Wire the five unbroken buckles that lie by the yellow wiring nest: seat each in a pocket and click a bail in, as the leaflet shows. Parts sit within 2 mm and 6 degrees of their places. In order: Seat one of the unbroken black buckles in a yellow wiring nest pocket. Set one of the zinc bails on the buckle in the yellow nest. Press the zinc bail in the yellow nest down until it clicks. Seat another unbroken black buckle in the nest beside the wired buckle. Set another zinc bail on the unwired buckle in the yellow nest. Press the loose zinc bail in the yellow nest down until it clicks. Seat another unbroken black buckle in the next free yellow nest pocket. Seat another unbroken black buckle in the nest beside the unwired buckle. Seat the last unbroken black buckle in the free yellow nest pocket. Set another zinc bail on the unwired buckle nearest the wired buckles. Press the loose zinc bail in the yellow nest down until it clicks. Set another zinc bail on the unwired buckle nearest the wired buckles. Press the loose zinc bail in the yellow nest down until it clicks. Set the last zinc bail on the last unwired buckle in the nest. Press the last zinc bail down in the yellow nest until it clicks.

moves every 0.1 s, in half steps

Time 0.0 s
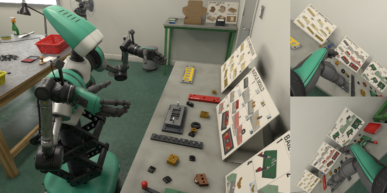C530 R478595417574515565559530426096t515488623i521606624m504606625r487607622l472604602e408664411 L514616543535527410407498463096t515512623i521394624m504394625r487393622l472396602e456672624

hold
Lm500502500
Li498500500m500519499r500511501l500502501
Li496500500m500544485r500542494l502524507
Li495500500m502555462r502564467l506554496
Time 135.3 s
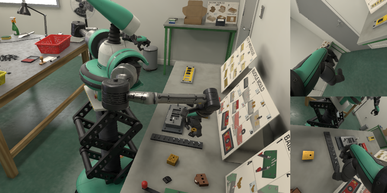C530 R547654433511599492456512589020t517523606i517571607m507544574r490540566l478539560e474597420 L501649688525590537418540458014t517473606i517433608m506456574r490460566l479461560e387599645

R421502397495488508500
R426510400497488508500
R433520409499490509500
R444538421503492509500e498488503
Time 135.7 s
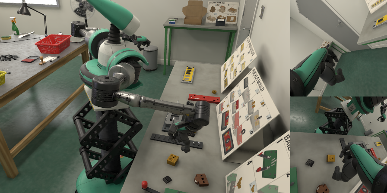C530 R531656413507599492449511585020t517523606i517571607m507544574r490540566l478539560e467595422 L501649688525590537418540458014t517473606i517433608m506456574r490460566l479461560e387599645

R452552434506492509500e512490500
R460558444509492508500
R468554453509494508500
R478542467506496506500
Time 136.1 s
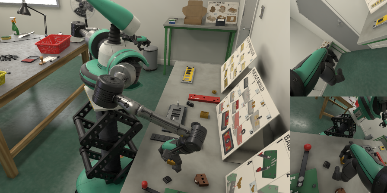C530 R522667401502600498444502583020t517523606i517571607m507544574r490540566l478539560e470596421 L501649688525590537418540459014t517473606i517433608m506456574r490460566l479461560e387600645

R485528479502498504500
R492512490502500501500
hold
hold
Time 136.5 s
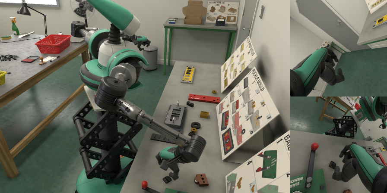C530 R520670399500600500444500583020t517523606i517571607m507544574r490540566l478539560e472597420 L501649688525590537418540458014t517473606i517433608m506456574r490460566l479461560e387600645

hold
R502510501
R502524504500498500500
R504540505
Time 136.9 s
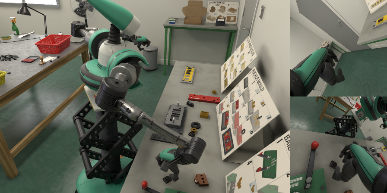C530 R521674399500600500443500582020t517523606i517571607m507544574r490540566l478539560e472598420 L501649688525590537418540458014t517473606i517433608m506456574r490460566l479461560e387600645

R504550505500496500500
R502548504
R502540501
R502524501
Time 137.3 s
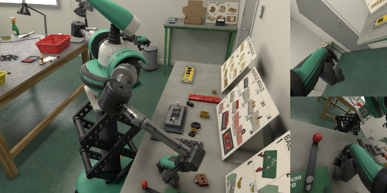C530 R521683400500600500442500581020t517523606i517571607m507544574r490540566l478539560e475601420 L501649688525590537418540459014t517473606i517433608m506456574r490460566l479461560e387600645

R500512500
hold
R500508500
Ri499501502
hold
Rt500502501i499499502
Rt501505501i500496502
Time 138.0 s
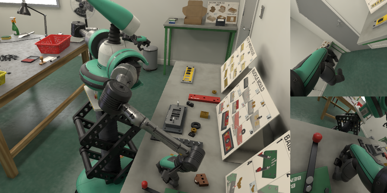C530 R521683400500600500442500581019t516523606i517570607m507544574r490540566l478539560e475601419 L501649688525590537418540458014t517473606i517433608m506456574r490460566l479461560e387600645

Ri500496501
hold
Ri500496501
Ri500496501
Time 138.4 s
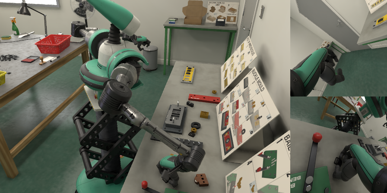C530 R521683400500600500442500581014t517526606i518566607m507544574r490540566l478539560e475601419 L501649688525590537418540458014t517473606i517433608m506456574r490460566l479461560e387600645

Rt500498500
Ri500496501
Rt500501500i500500501
Rt500505500i500498500m500500498r500500498l501501498
Rm500500497r500500497
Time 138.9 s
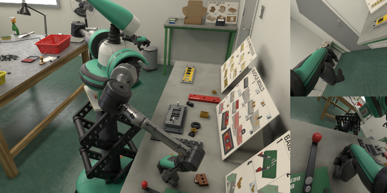C530 R521683400500600500442500581013t517526606i518564607m507544573r490540565l479539559e475601419 L501649688525590537418540458014t517473606i517433608m506456574r490460566l479461560e387600645

R501506498m500500497l501500497
R501504498i500497500m500500497r500500497l500500497
R501496498
R502484501m500500497r500500497l500500498
